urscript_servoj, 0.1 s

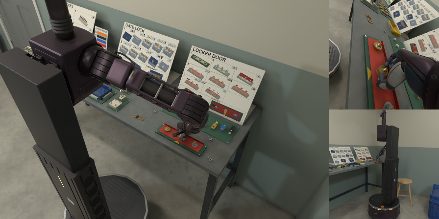R joints 43 71 -103 91 -19 10 71, 332 -304 823, 0 0 -100, 63 78 1, 14, tips 14 21 91, 14 57 92, 6 37 54, -8 34 48, -18 33 44. Torso joints 808. Base. Camera -409 -734 1803, 59 42 -68, 58 -81 0
servoj([0.7530, 1.2401, -1.7904, 1.5851, -0.3361, 0.1679, 1.2326])
rq_move(212)
set_thumb([0.014, 0.021, 0.091])
set_index([0.014, 0.057, 0.092])
set_middle([0.006, 0.037, 0.054])
set_ring([-0.008, 0.034, 0.048])
set_little([-0.018, 0.033, 0.044])
set_torso([0.808])
set_base([0.000, 0.000, 0.0000])

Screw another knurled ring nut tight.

servoj([0.3528, 1.2634, -1.3718, 1.7510, -0.1952, -0.2427, 1.3557])
rq_move(255)
set_thumb([0.014, 0.027, 0.088])
set_index([0.016, 0.049, 0.089])
set_little([-0.018, 0.034, 0.044])
set_base([0.000, 0.000, 0.0001])
